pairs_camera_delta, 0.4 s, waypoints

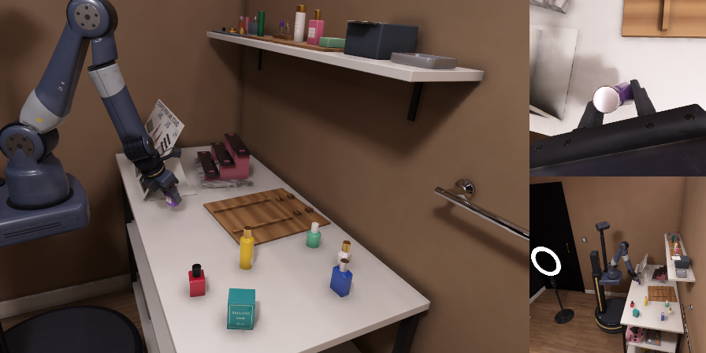R -296 65 1172, 25 66 70, 78 29 -56, 40. Base. Camera 605, 7 -92 -40

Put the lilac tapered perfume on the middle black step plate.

position x=+89 y=-119 z=-12 rotation rx=-0.7 ry=+7.8 rz=+3.4 grip=-10 | base forward=+0 left=+0 turn_left=+0.0
